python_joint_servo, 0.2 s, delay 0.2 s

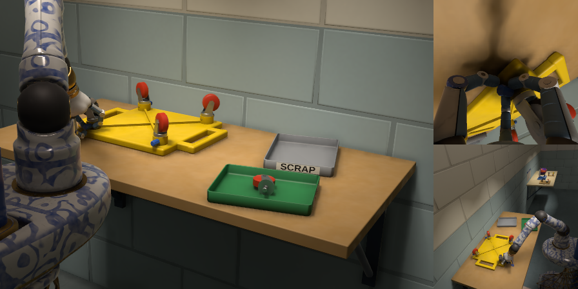R joints -38 42 -2 100 -45 24 70, 558 274 25, 45 -5 -89, 89 11 45, 23, tips 0 -20 133, 11 7 133, -22 13 133. Torso joints 588. Base. Camera -862 -819 595, 86 39 -33, 42 -91 3
arm.servo_j([-0.671, 0.733, -0.043, 1.751, -0.784, 0.411, 1.230])
arm.gripper.move(0.023)
arm.move_thumb(0.000, -0.020, 0.133)
arm.move_index(0.011, 0.007, 0.133)
arm.move_middle(-0.022, 0.013, 0.133)
torso.move(0.588)
base.move(0.000, 0.000, 0.000)

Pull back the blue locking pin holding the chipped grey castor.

arm.servo_j([-0.672, 0.733, -0.044, 1.753, -0.784, 0.411, 1.231])
arm.gripper.move(0.000)
arm.move_thumb(0.000, -0.002, 0.121)
arm.move_index(-0.009, -0.006, 0.113)
arm.move_middle(0.001, -0.001, 0.115)
